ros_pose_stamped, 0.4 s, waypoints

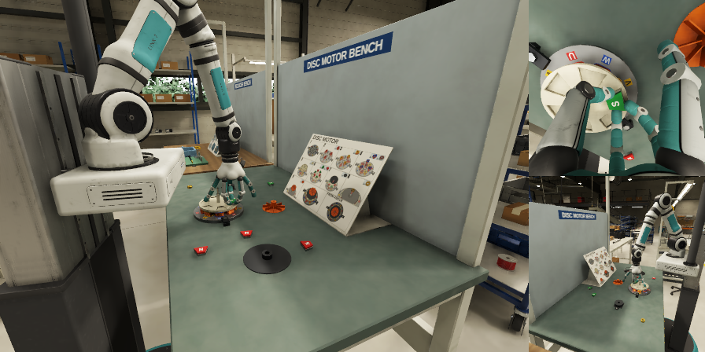R 314 244 53, 0 0 -100, 7 -100 0, 24, tips 0 -19 145, 89 -29 145, 11 16 145, -13 17 146, -95 -31 143. Base. Camera 280 -595 389, 18 94 -28, 98 -19 -1
pose: {position: {x: 0.3142, y: 0.2436, z: 0.0525}, orientation: {x: 0.999, y: 0.036, z: 0.000, w: 0.000}}
gripper: {position: 0.0244}
thumb: {thumb_x: 0.0000, thumb_y: -0.0193, thumb_z: 0.1453}
index: {index_x: 0.0893, index_y: -0.0292, index_z: 0.1452}
middle: {middle_x: 0.0114, middle_y: 0.0162, middle_z: 0.1454}
ring: {ring_x: -0.0128, ring_y: 0.0173, ring_z: 0.1457}
little: {little_x: -0.0949, little_y: -0.0307, little_z: 0.1432}
base: {forward: 0.0000, left: 0.0000, turn_left: 0.000}

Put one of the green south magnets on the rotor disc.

pose: {position: {x: 0.3132, y: 0.2431, z: 0.0537}, orientation: {x: 0.999, y: 0.036, z: 0.000, w: 0.000}}
gripper: {position: 0.0098}
thumb: {thumb_x: 0.0000, thumb_y: -0.0188, thumb_z: 0.1449}
index: {index_x: 0.0890, index_y: -0.0291, index_z: 0.1453}
middle: {middle_x: 0.0110, middle_y: 0.0162, middle_z: 0.1449}
ring: {ring_x: -0.0117, ring_y: 0.0167, ring_z: 0.1452}
little: {little_x: -0.0964, little_y: -0.0312, little_z: 0.1427}
base: {forward: -0.0001, left: -0.0002, turn_left: 0.000}
